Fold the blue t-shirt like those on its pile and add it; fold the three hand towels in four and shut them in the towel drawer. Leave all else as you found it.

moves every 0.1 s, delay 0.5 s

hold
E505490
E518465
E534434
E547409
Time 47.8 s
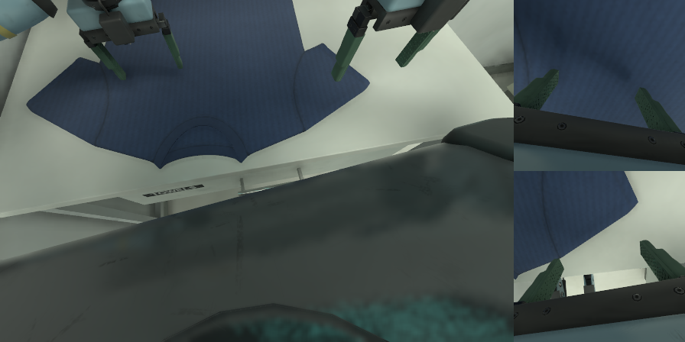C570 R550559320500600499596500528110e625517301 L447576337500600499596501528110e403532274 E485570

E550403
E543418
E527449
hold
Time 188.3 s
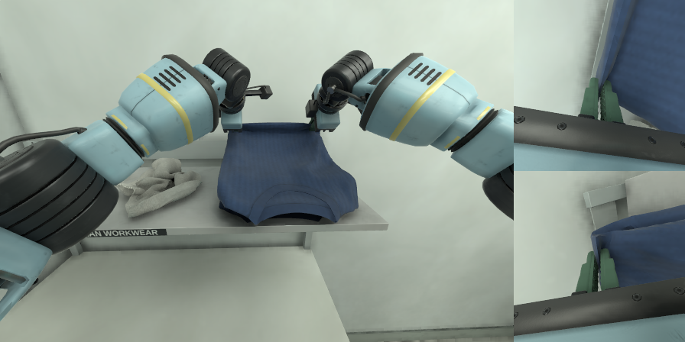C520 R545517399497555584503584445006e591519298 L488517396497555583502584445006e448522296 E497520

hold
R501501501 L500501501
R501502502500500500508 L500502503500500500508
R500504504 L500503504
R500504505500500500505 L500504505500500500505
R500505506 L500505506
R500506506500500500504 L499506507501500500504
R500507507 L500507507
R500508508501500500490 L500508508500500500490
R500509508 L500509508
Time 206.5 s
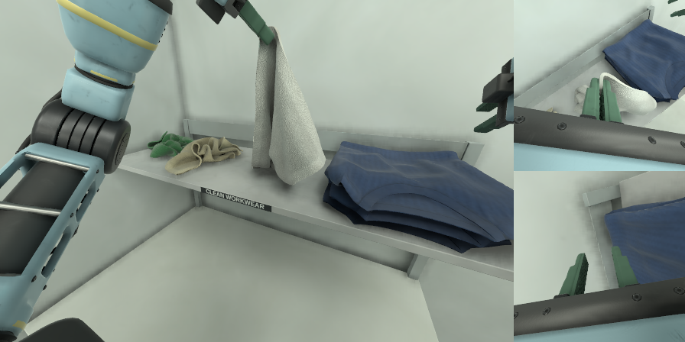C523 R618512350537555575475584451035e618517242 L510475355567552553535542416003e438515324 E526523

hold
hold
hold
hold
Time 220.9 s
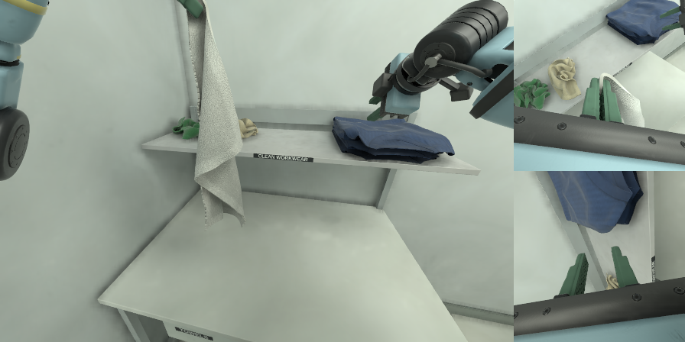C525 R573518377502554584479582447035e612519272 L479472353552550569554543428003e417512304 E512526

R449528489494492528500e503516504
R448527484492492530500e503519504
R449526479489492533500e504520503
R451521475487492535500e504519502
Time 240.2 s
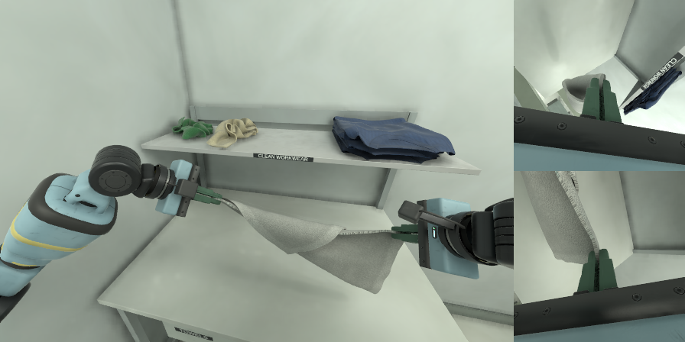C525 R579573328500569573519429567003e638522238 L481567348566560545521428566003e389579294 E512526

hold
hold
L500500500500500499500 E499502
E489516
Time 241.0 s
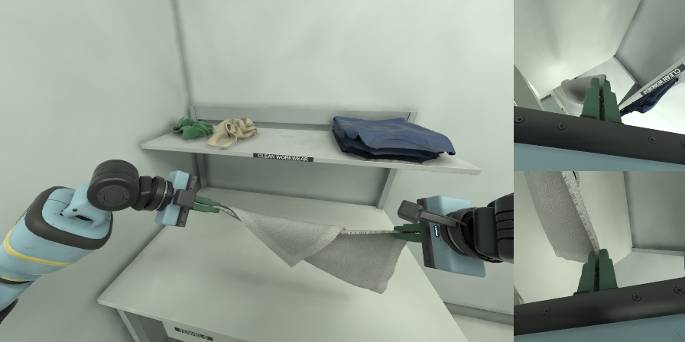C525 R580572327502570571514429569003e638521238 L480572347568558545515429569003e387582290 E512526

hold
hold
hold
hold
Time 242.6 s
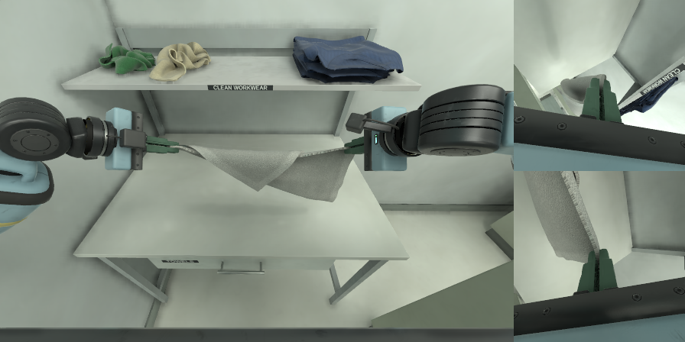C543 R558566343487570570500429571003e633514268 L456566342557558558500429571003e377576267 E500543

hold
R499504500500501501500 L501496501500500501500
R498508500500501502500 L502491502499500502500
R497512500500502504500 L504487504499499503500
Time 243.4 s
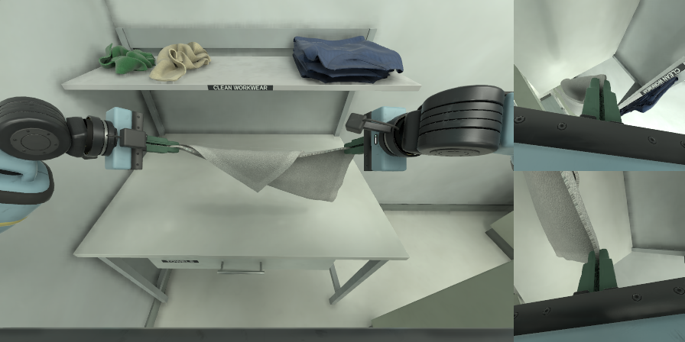C543 R558567343487570570501429571003e633515269 L456564342557558558501429571003e378575269 E500543

R488523498500504510500 L512472509499499506500
R485524498501505511500 L514471510499499507500
R483525498501505511500e495517514 L516471510500500507500
R481525498500505512500e493519515 L517472510500500507500
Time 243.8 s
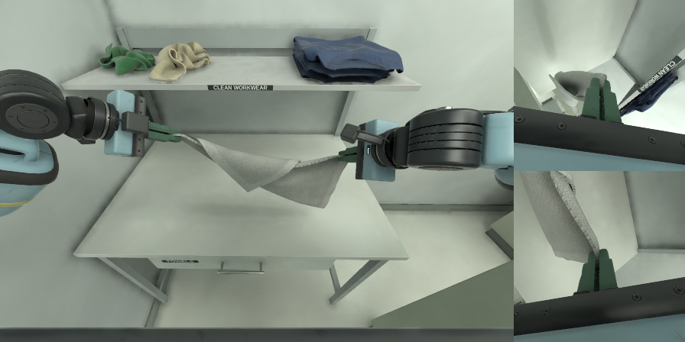C543 R555574343483569571510430570003e633520271 L459557345553562558504430571003e383570278 E500543

R479524497500505513500e492522515 L517471511500500508500
R478524497500505513500 L519474511499500508500
R477520497501505513500 L520474510500499508500
R474519496501506514500 L520477510500499508500
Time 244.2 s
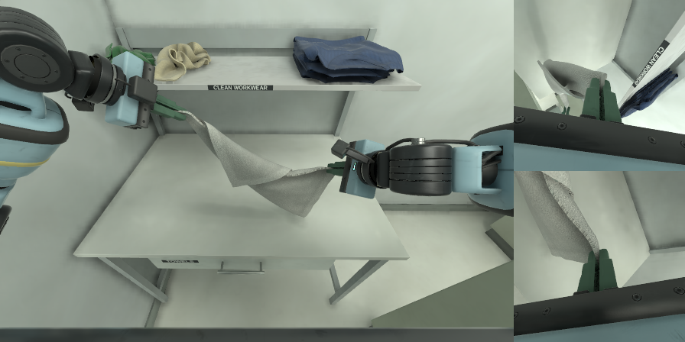C543 R549585342478565572526432569003e631528277 L465544349546567557511431572003e393559291 E500543

R472517496501506514500 L520478510500500508500
R470515495500505514500e482527516 L520480510499500508500
R469514495500505513500e478526517 L520482509499500508500
R469513495500505512500e476527516 L519484509500500508500
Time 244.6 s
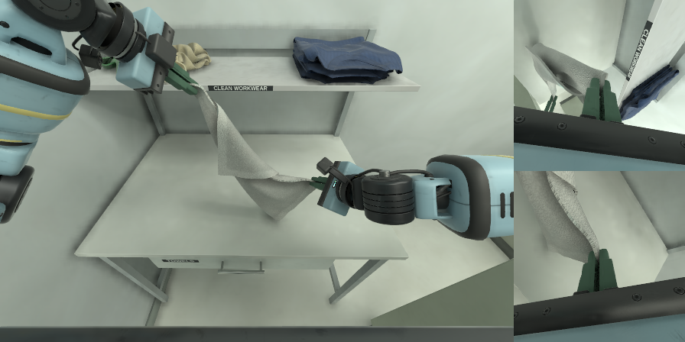C543 R541595341472561574541438567003e628536283 L472534354539572557518433572003e402548298 E500543

R468511495501505512500e475527514 L519485508500500507500
R470508495501504510500 L518488507500500506500
R473507495500503509500 L516490506500500506500
R477507496500503508500 L513493505500500505500
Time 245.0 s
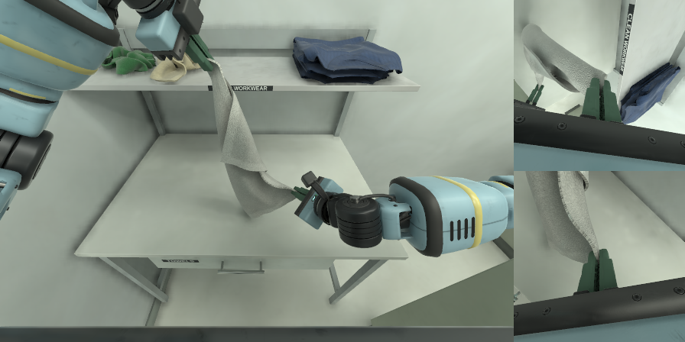C543 R527603339466553577561450562003e619552292 L482523359528578556527438574003e419532304 E500543

R480505496500503507500 L512493504500500504500
R484503497500502505500e485511505 L510495504500500503500
R488502498500501504500e489506503 L507496502500500502500
R494501499500501503500e494504501 L503498501
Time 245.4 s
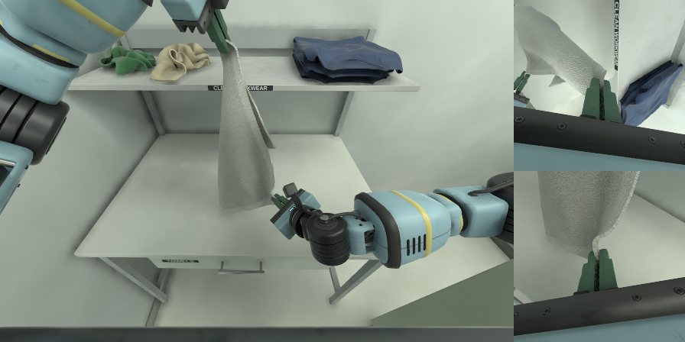C543 R515607337463547580571459557003e610560296 L489518362521581556532441574003e428525304 E500543

R498500500 L501498500501501501500
hold
L500500500500500500500
hold
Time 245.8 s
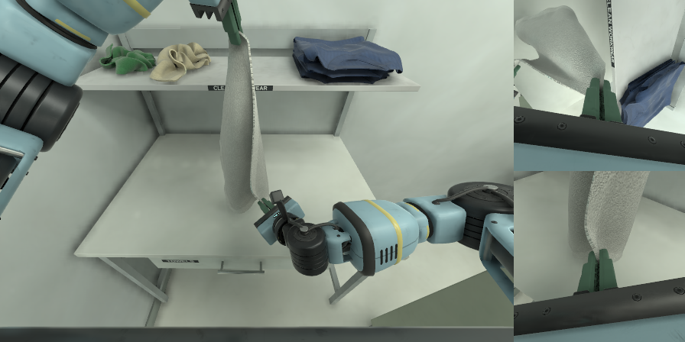C543 R505609335462544581578467554003e602568298 L494515365515582555536443574003e436519304 E500543

hold
hold
hold
hold
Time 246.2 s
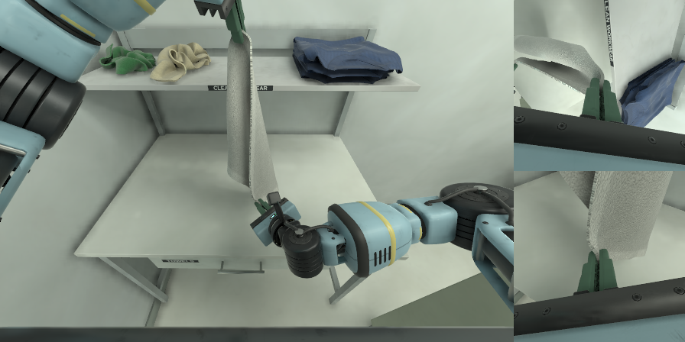C543 R504610335461543582579469553003e601569299 L495514365514582556537443574003e437519304 E500543

hold
hold
hold
hold
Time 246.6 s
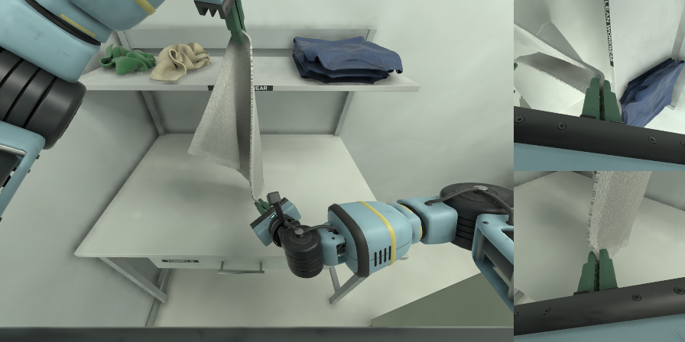C543 R504610335461543582579469553003e601569299 L495514365514582556537444574003e437519304 E500543

hold
hold
hold
hold
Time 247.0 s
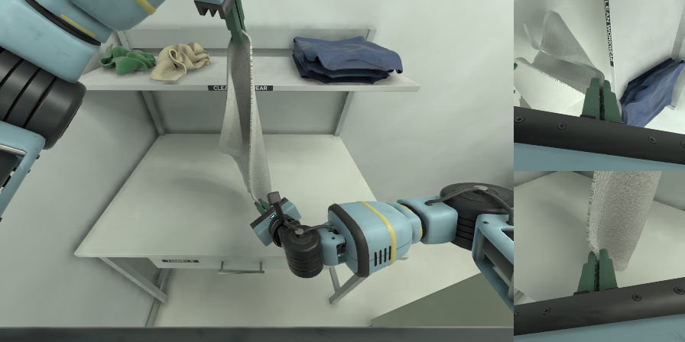C543 R504610335461543582579469553003e601569299 L495514365514582556537444574003e437519304 E500543

hold
R504500501500500499500 L499500500
R508500503500499498500 L498500499500500499500
R511499505500499498500 L497500499500500498500
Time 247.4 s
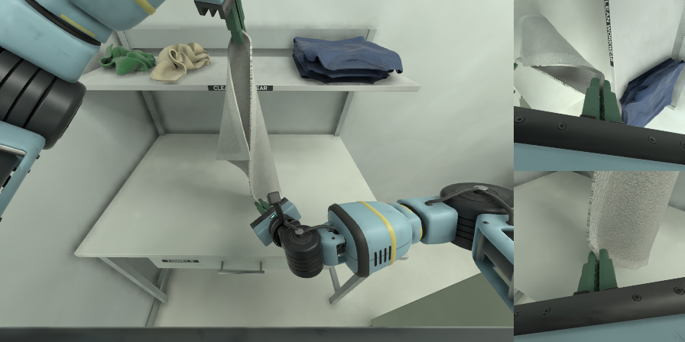C543 R504610335461543582579469553003e601569299 L495514365514582556537444574003e437519304 E500543

R514499506499499497500 L496500498500500498500
R516499506499498496500 L495500498500500498500
R519498507500498496500e516485494 L495501498499500498500
R522497509500498495500 L494502497499500497500
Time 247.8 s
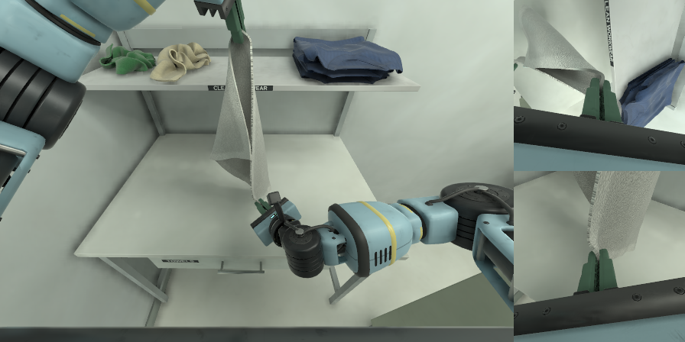C543 R505610335461543582578468554003e603568298 L495515365514582556537443574003e436519304 E500543

R523497510499498494500 L493502497500500497500
R525497510499497493500 L492503497500499497500e485504499
R526495510499497493500 L492503496499499496500e484502498
R527494510499497493500 L491504496499500496500e483504498
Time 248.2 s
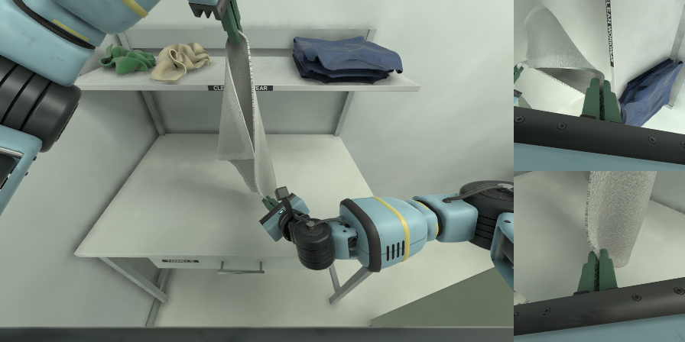C543 R511609338462545580575465556003e609563296 L493515364517581556535442574003e434521304 E500543

R527494510499496492500 L491505496500500496500e482506498
R527494510499496492500 L490508496499499495500
R527492510499496491500 L489507495499499495500
R525491509499496491500e512477489 L488507495500500495500
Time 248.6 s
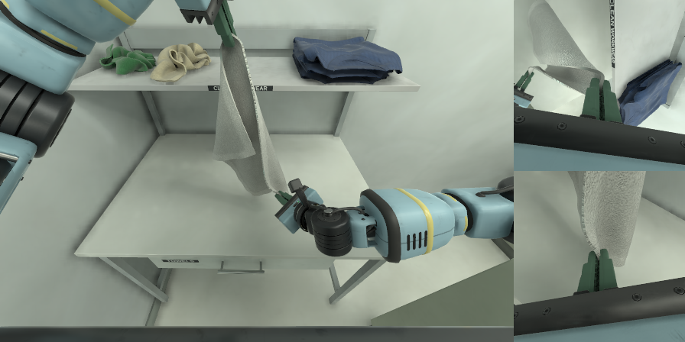C543 R522608343463550579569458559003e618556292 L490516363520581556531441574003e428523304 E500543

R523490507499496491500e509476490 L488509495500500495500
R521489506499496491500 L487510495499499494500
R518489504499496490500 L487510495499499495500
R515489502499496490500 L487512495499499495500
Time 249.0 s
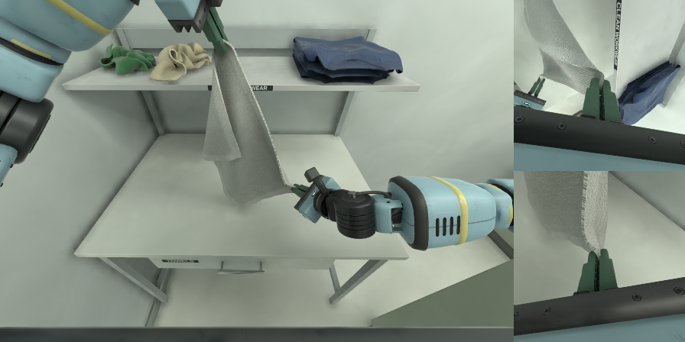C543 R534605347465555576560451563003e626547286 L486519361526579555526439575003e420526303 E500543

R512488501499496491500 L487512494500499495500
R511487500499496491500 L486515494500499495500
R511485500499496491500 L485518494500499495500
R510483500498496491500e503487493 L485520494499499495500
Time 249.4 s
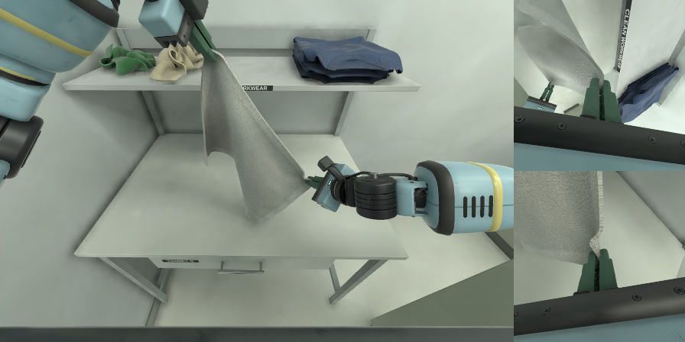C543 R544600351468560573549444567003e629538282 L480523359531577555521438576003e412533302 E500543

R509482500499496491500e503489493 L486522494499500495500
R508482499499496491500 L487524495500500495500
R507481499499496492500 L486524495500499495500
R506481499499497492500e503492494 L486526494499499496500
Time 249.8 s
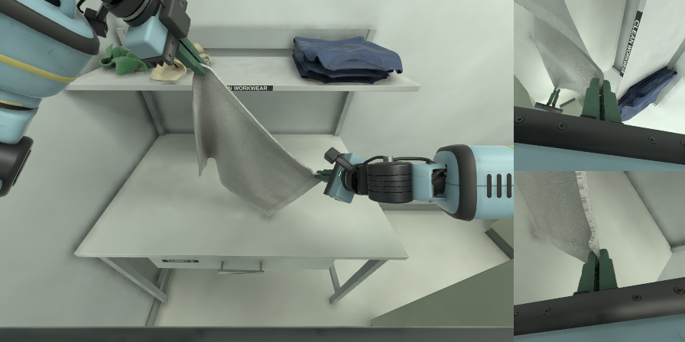C543 R550595351472565570536439571003e630529279 L474529356536575555515437576003e403542299 E500543

R506481499499497492500 L487526494499499496500
R506482498499497493500 L488525495500499496500
R504482498500497494500 L488525496500500496500
R503483498500497494500 L489524495500500497500
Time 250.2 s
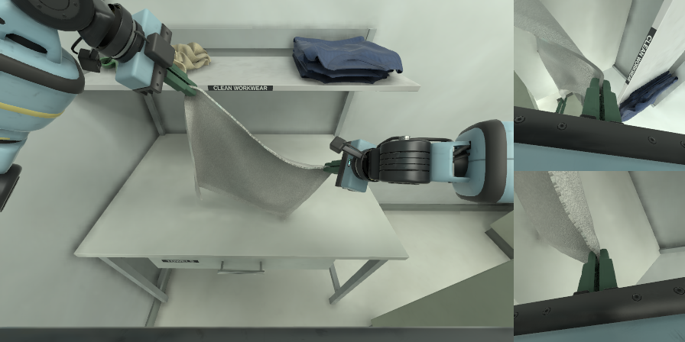C543 R554588351477569568525437573003e631525276 L469538353541572555511436576003e397549295 E500543

R503484498499497494500 L490522495500499497500
R502485498499498495500 L491520496500499497500
R502486498499498496500 L492519497499500497500
R501488498500498496500 L493516498
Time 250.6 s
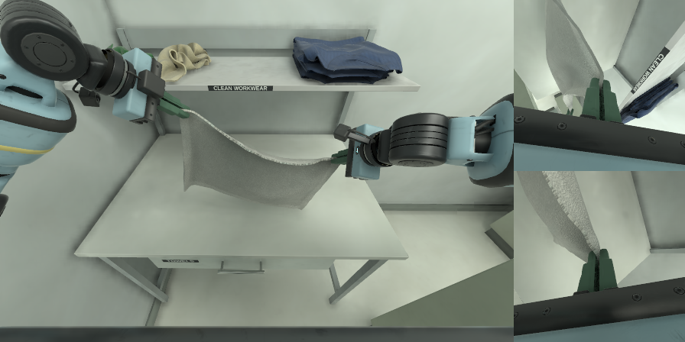C543 R557578350482573566513435575003e631520274 L463551351545570556505436576003e387561285 E500543

R501490498500498496500 L494513498500499498500
R501492498 L495511498
R501494499500499498500 L496509498500500499500
hold
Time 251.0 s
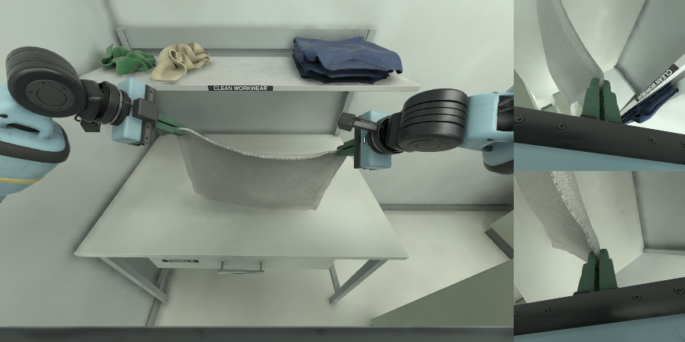C543 R558572349485575565505435576003e631517273 L459559349548568556502436576003e383566280 E500543

hold
R500500500
hold
hold
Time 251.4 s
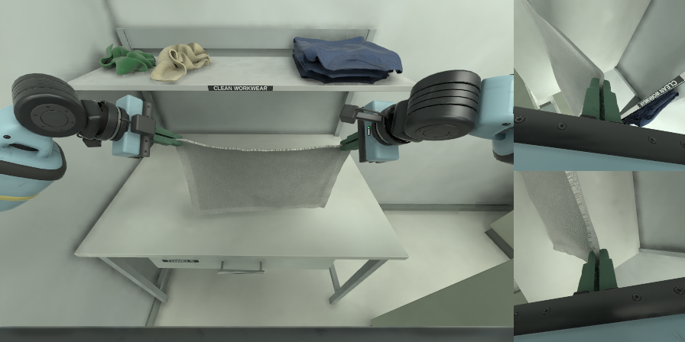C543 R558568348487576564500435576003e631514272 L456565348550567556500436577003e379570274 E500543

hold
hold
hold
hold
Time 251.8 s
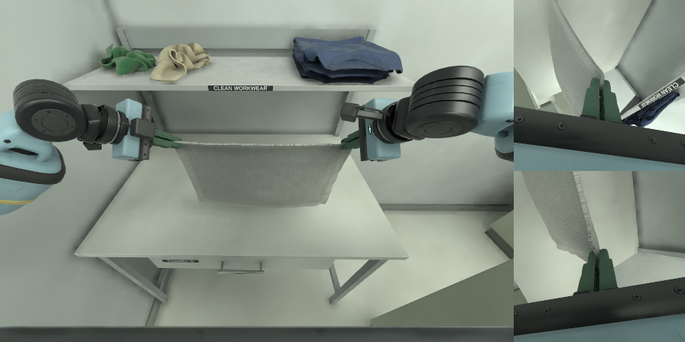C543 R558567348487576564499435576003e630514271 L456567348550566556500436577003e379570273 E500543

hold
hold
hold
hold
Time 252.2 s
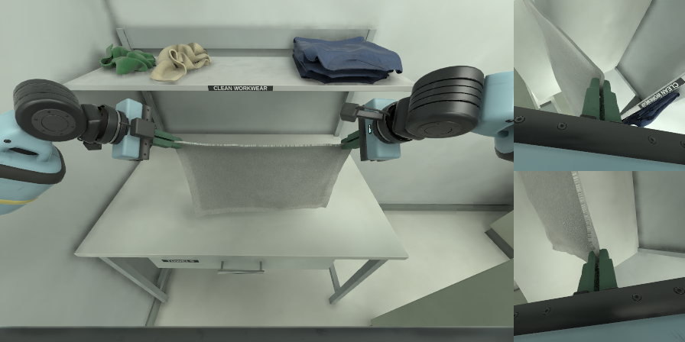C543 R558567348487576564499435576003e630514271 L456567348550566555500436577003e379570274 E500543

hold
hold
hold
hold
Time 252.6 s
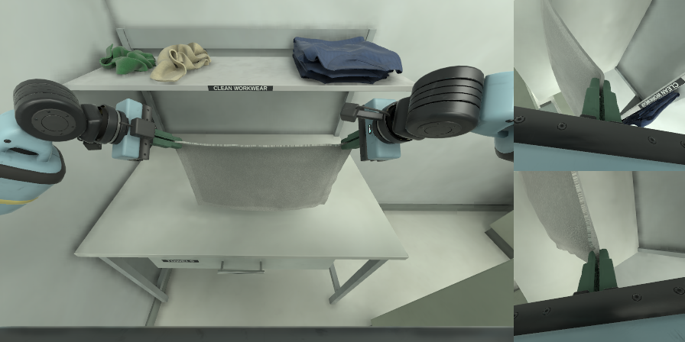C543 R558567348487576564499435576003e630514271 L456567348550566555500436577003e379570274 E500543

hold
hold
hold
hold
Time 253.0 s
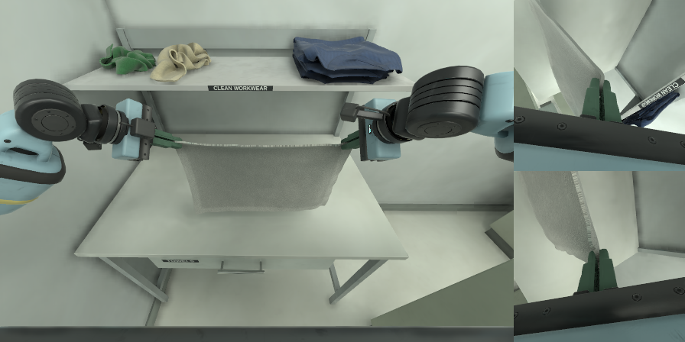C543 R558567348487576564499435576003e630514271 L456566348550566555500436577003e379570274 E500543

hold
hold
hold
hold
